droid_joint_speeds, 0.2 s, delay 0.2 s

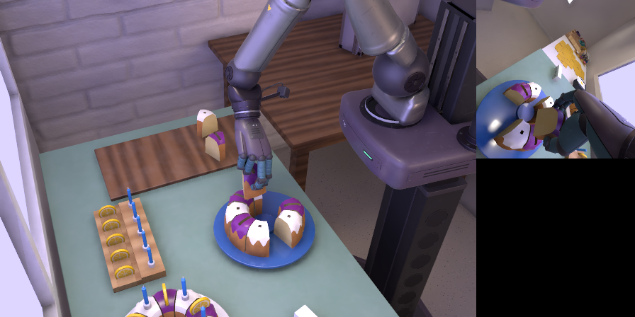R joints -2 36 -27 122 -115 -61 4, 388 -9 163, 21 2 -98, -13 99 0, 52, tips 14 11 124, 23 78 125, 6 77 125, -10 42 59, -22 41 53. Torso joints 819. Base. Camera 658 795 945, -21 -73 -65, -96 29 0

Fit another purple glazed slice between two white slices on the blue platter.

[-0.26, 0.07, 0.31, 0.21, 0.57, 0.35, -0.18, 0.63, 0.000, 0.000, 0.000, 0.000, 0.000, 0.000, 0.000, 0.000, 0.000, 0.000, 0.000, 0.000, 0.000, 0.000, 0.000, 0.000, 0.000, 0.000, 0.00]
